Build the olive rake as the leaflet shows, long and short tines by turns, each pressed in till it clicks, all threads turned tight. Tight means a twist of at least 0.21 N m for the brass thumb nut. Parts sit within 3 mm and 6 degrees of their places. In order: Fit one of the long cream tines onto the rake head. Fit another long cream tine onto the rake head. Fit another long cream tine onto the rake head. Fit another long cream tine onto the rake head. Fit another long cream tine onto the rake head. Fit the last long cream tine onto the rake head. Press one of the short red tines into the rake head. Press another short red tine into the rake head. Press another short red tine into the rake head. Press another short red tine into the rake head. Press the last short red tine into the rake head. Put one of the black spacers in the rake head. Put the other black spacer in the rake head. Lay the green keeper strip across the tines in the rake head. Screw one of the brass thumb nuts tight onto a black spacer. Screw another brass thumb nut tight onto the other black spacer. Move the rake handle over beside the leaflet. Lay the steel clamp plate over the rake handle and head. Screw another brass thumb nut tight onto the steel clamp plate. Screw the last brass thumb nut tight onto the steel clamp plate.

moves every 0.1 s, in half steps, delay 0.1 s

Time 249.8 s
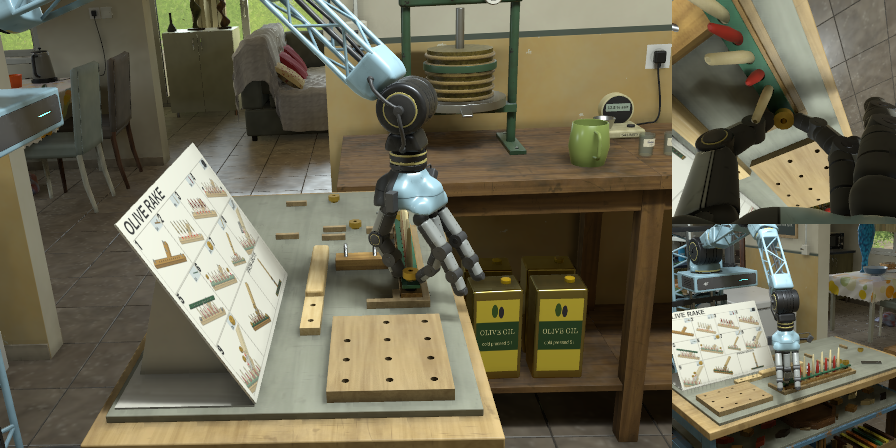C520 R523626529500600500572500431022t500476675i530609669m500521677r470603672e438485561

R500498500499476498500t500500499m500502500
R500498497499420498500t500499500
R500498497500402500500m500502500
R500500500500400500500
R500502500500402500500m500501500
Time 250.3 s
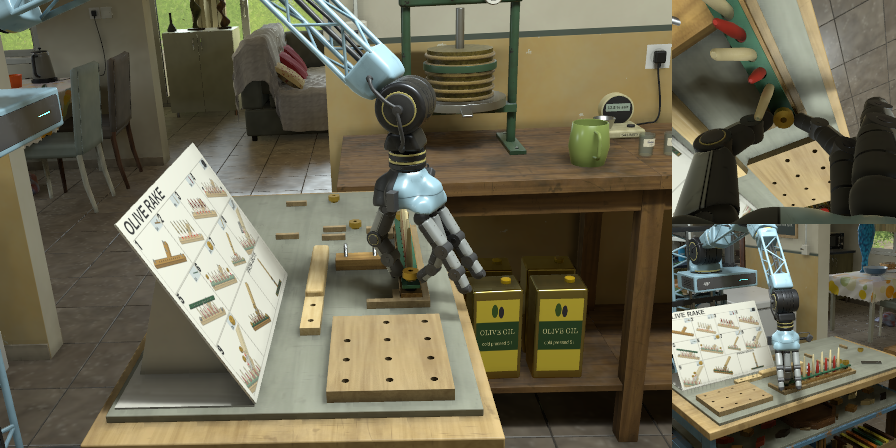C520 R523626529500600500594500466027t500474675i530608670m500524678r470607670e437483554

R500500500498404501500i500502498r500501499
R500500500498402501500t500499500i500507495m500501500r500509494
R498500501500402500500i500514489r500517487
R497500500500404500500i500517486
R499498498500404500500t500503500i500512490m500495499r500508493
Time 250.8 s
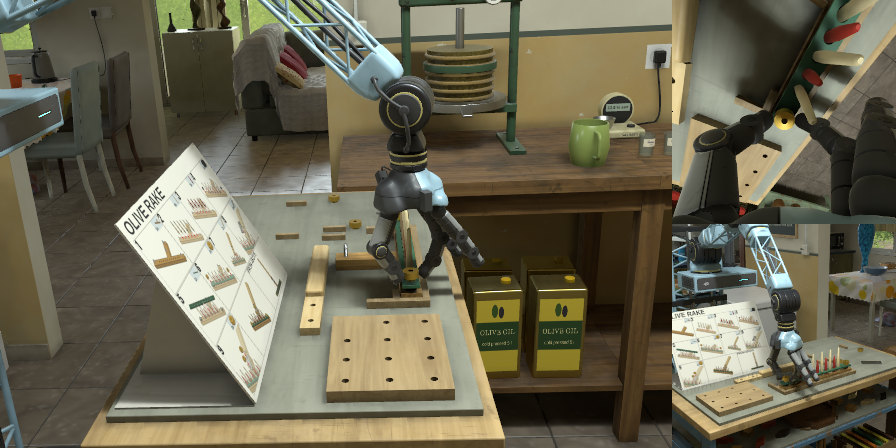C520 R523626529500600500584500555029t500473675i530614666m500525678r470619662e435483543

Rt500506499i500504497m500490498r500500499
R500500500500526500500t500507498i500497502m500488496r500494504e502500516
R500500500500582500500i500494505r500492506
R500500500500598500500t500505499i500492506m500489497r500494504
R500500497502598499500i500492506r500497502
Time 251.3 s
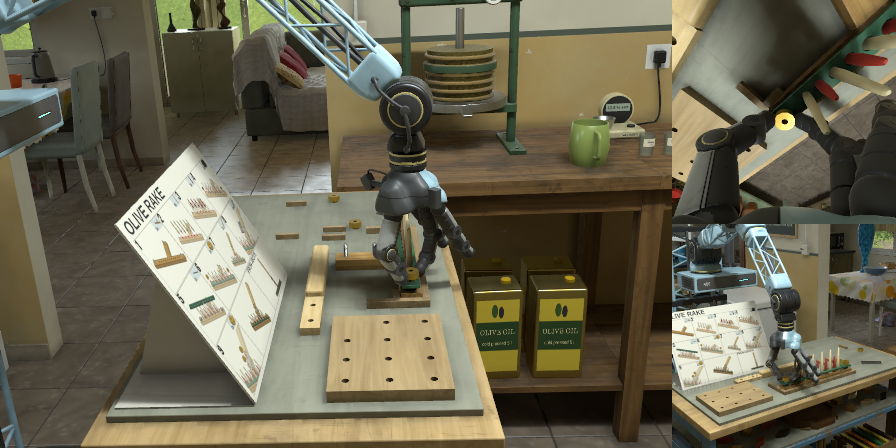C520 R523626529500600500586500551022t500477675i530615665m500522677r470610669e435483546

R500498497502598499500
R499498498500598500500t500506498
R500500500500598500500m500490497r500503498
R500500500500598500500t500505499m500492498
R500500500500596500500t500502499m500497499r500501499
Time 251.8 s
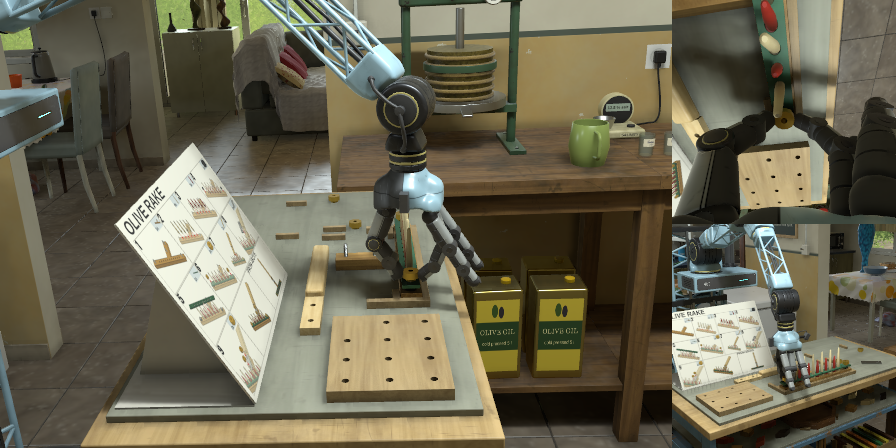C520 R523626529500600500592500462021t500477675i530608670m500521677r470605672e437484557

R502500499500596500500t500501500i500501500m500501500r500501500
Rt500500499
R500500500500476500500t500500499m500502500e499498496
R500500500500420500500t500499500r500501499
R500500497500402500500t500499500i500502499m500502500r500502499
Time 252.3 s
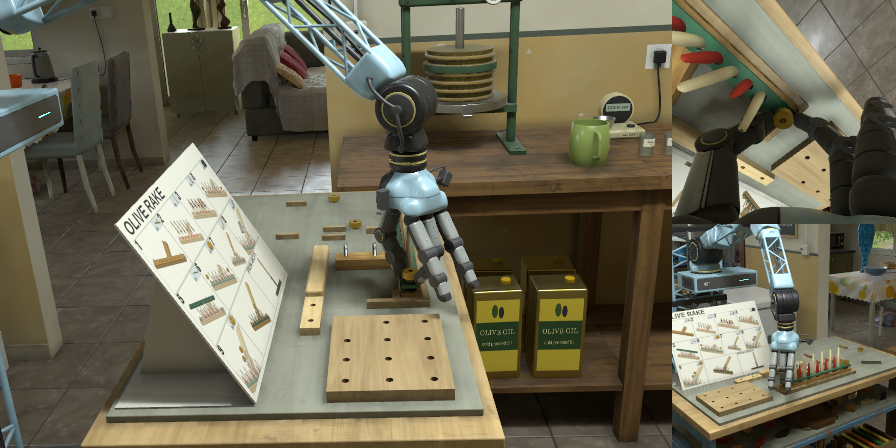C520 R523626529500600500575500434025t500475675i530608670m500523678r470605672e437485559

R499500498500400500500t500499500
R500500500500402500500
R500500500500402500500i500502499r500501499
R500500500500402500500i500506496r500506496
R500500500500404500500i500515488r500515489
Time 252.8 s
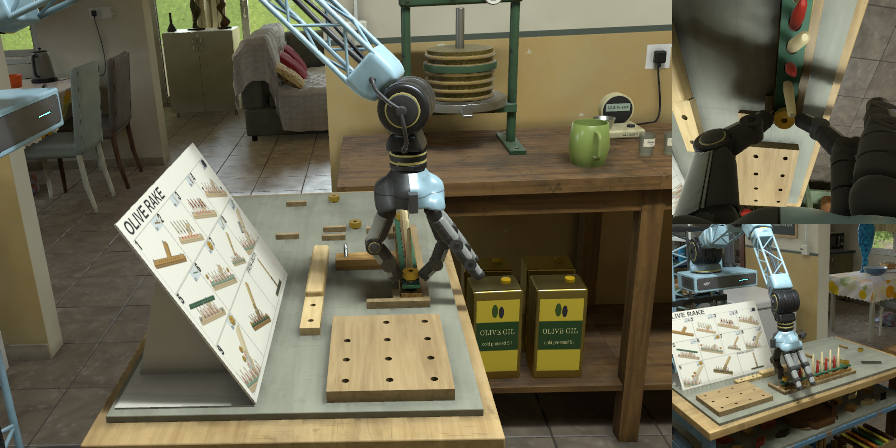C520 R523626529500600500598500521028t500473675i530611668m500524678r470606671e436483547

R498498501500404500500r500518485
R497498500500404500500t500502500i500510492m500496499r500513489
Rt500505499i500500499m500491498r500504496
R500500500500524500500t500507498i500493506m500488496r500497502
R501502502500580500500i500492506r500495504
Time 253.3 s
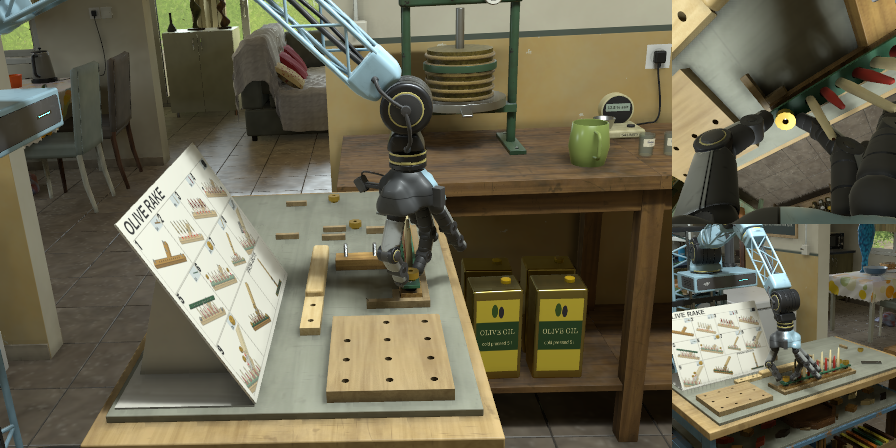C520 R523626529500600500563500577025t500476675i530621660m500524678r470617664e434483541

R500500500500600500500t500505499i500492506m500489497r500495504
R500500497500600500500i500492506r500497502e509500549
R500500497500598500500i500492505r500498501
R499500498500598500500i500492505r500498501
R499500498500598500500t500506498i500492505m500490497r500497502
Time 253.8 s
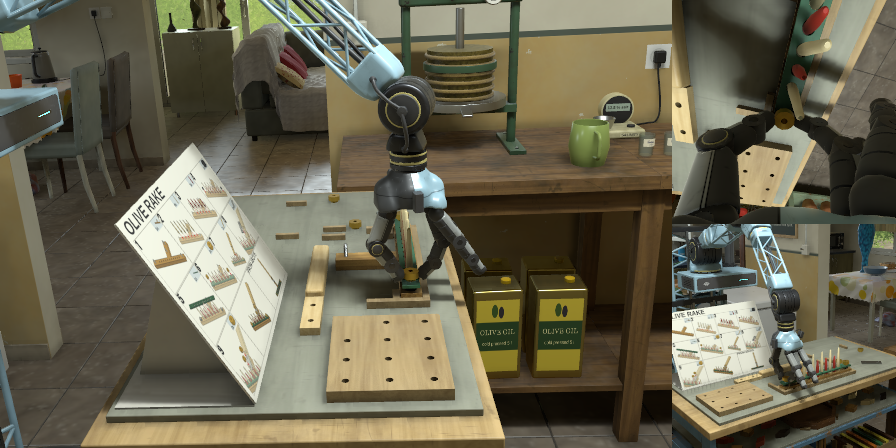C520 R523626529500600500600500498021t500477675i530609669m500521677r470609670e437484553

R500500497500596500500t500505499i500496503m500493498
R500500500500596500500t500501500i500502499m500498500r500499500
R500500500500590500500t500499500i500505497m500501500r500501499
R500500500500556500500m500501500
R500500500500520500500m500501500
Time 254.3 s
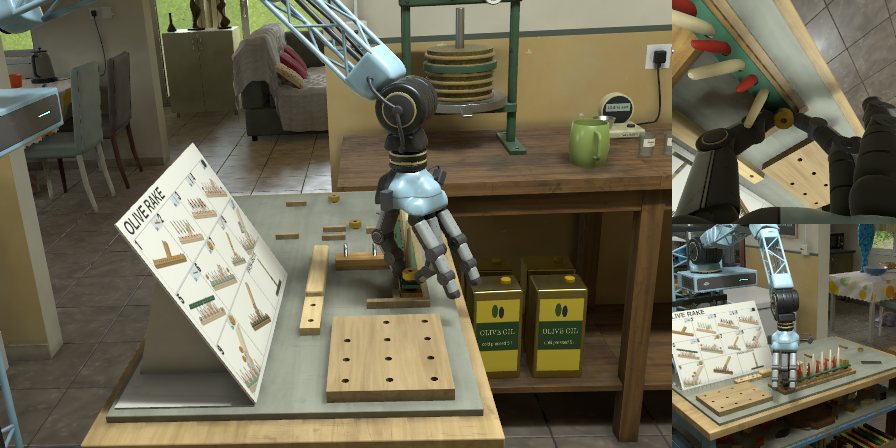C520 R523626529500600500563500423024t500475676i530608670m500522678r470607670e438485562

Rt500499500m500501500
Rm500501500
R502500499500492500500t500500499r500501500
R502500499500458500500t500500499
R500500500500422500500
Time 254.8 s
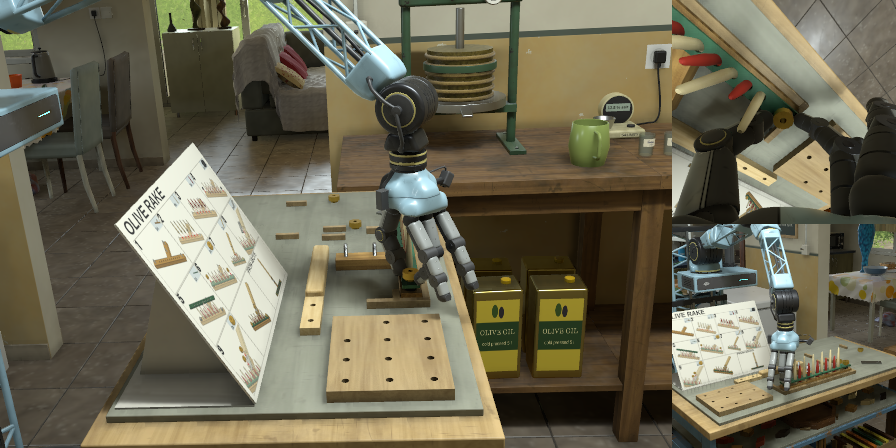C520 R523626528500600500565500424026t500474675i530609669m500523678r470609669e438485560

R499500498499406498500
R499500498499404498500
R500500500500402500500
R500500500500402500500
R499498498500404500500i500503498r500503498
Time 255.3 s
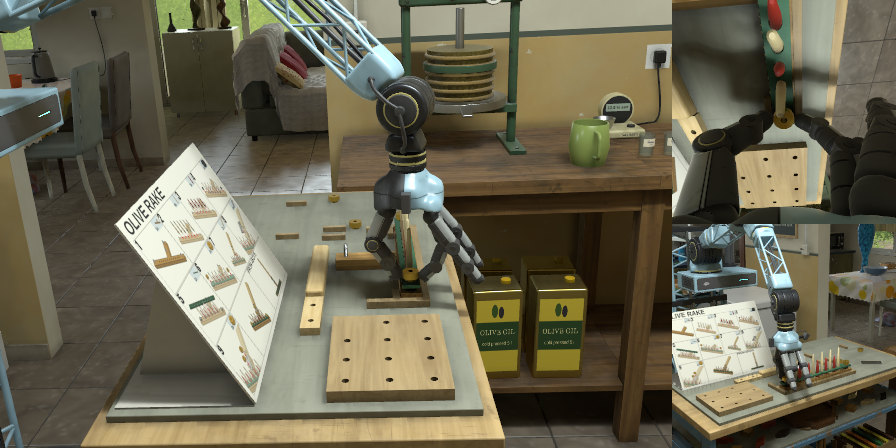C520 R523627529500600500600500503027t500474675i530609669m500524678r470609670e436483549

R498498501498404501500t500498501i500514489r500513490
R498500501498404501500t500501501i500515488r500516487e493500469
R498502501500404500500t500500501i500511491m500497499r500512490
R499500498t500503499i500501499m500492498r500504496
R499500498500524500500t500506498i500492506m500488496r500496503
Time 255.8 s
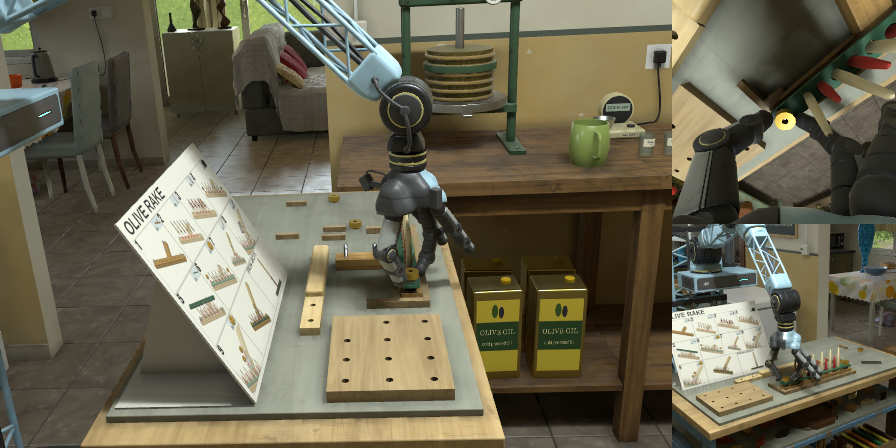C520 R523626529500600500562500579027t500474676i530623658m500524678r470622660e434483541

R500500500500580500500i500492506r500492506
R500498500500598500500t500505499i500492506m500488497r500493505
R500498497500602500500i500492505r500496503
R500498497500600500500t500504499i500492505r500499501
R500498497502600499500t500505499i500492505m500489497
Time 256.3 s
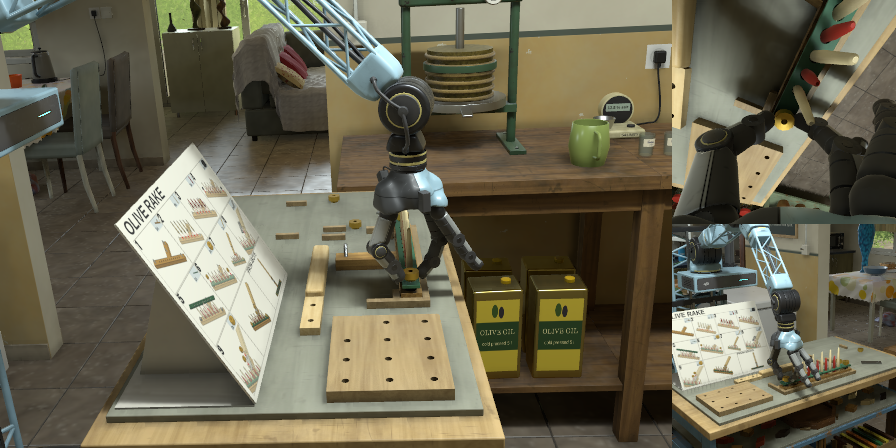C520 R523627529500600500599500517022t500476675i530612667m500521677r470607671e436483551

R499500496502600499500i500492505r500501499
R498500497500598500500i500493504m500490497
R499500498500598500500t500503499i500499500m500496498
R499500498500598500500t500500499i500505497m500501500
R499500498500554500500t500499500r500499501e504508527
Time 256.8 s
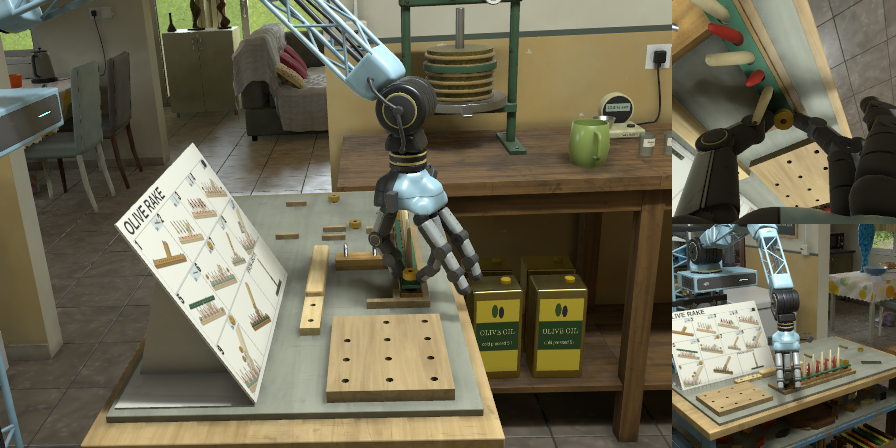C520 R523627529500600500573500431022t500476675i530603671m500521678r470608670e438485561

R500500500500476500500m500501500
R500500500500420500500t500499500m500501500r500499501
R500500497500402500500m500501500r500499500
R500498500500402500500r500501500
R501500502500402500500
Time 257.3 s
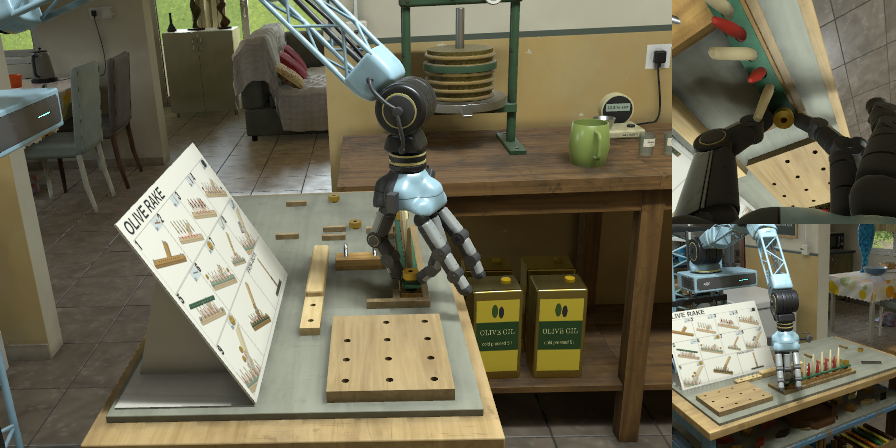C520 R523627528500600500594500466026t500473675i530609669m500523678r470606671e437484554

R500500500500402500500r500503498
R499500498497402500500t500501500
R500498500499404498500t500499501i500512492r500507495
R498500501500404500500t500502501i500516488r500516487
R498500497500404500500t500501500i500513491m500496499r500514489
